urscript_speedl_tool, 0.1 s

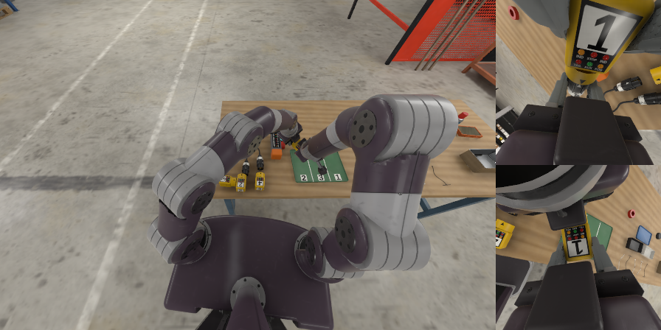R 248 582 431, 19 80 57, 75 -49 45, 49. L 213 613 520, 35 87 34, -73 48 -48, 39. Camera 1689, 0 85 52, 100 0 0

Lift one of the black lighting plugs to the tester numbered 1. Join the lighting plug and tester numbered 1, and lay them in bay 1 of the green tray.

speedl(in_tool([0.007, 0.015, 0.008, 0.13, 0.15, -0.11]), a=5) # right
rq_move(148) # right
speedl(in_tool([0.007, -0.015, 0.007, 0.11, 0.20, 0.22]), a=5) # left
rq_move(176) # left
